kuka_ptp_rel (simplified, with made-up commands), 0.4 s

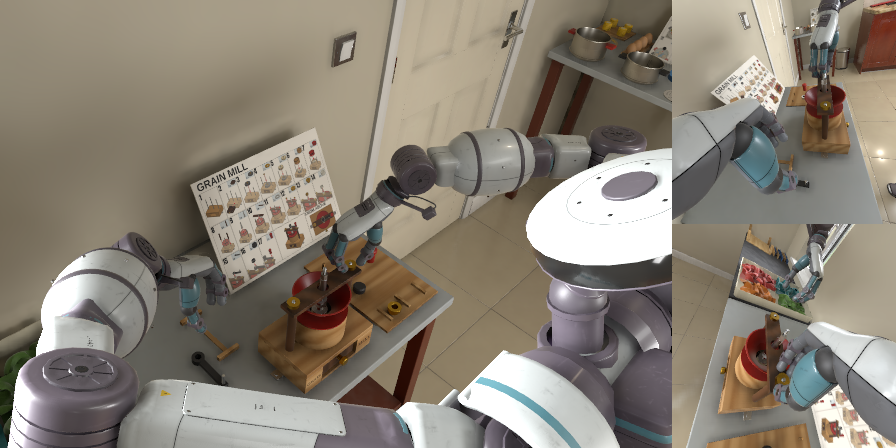R joints 98 65 -87 120 87 -49 -10, 595 -174 996, 1 -1 -100, 45 89 0, 23, tips 23 38 152, 33 81 154, 9 81 154. L joints 129 49 -128 97 -39 40 140, 677 160 1005, -26 -14 -95, -47 89 0, 56, tips 21 -20 153, 30 -97 155, 5 -96 155. Torso joints 497. Base. Camera -22 675 1992, 47 -59 -65, -72 -69 11

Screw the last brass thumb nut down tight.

R: PTP_REL {A1 -0.56, A2 -5.12, A3 2.31, A4 -9.31, A5 20.60, A6 -12.82, A7 -38.85}
R: GRIP(34.6)
R: SET_thumb({thumb_x 0.1, thumb_y 0.7, thumb_z 0.1})
R: SET_middle({middle_x 0.0, middle_y -0.2, middle_z -0.7})
L: PTP_REL {A1 0.26, A2 0.09, A3 -0.10, A4 0.31, A5 -0.15, A6 -0.13, A7 0.21}
L: GRIP(56.1)
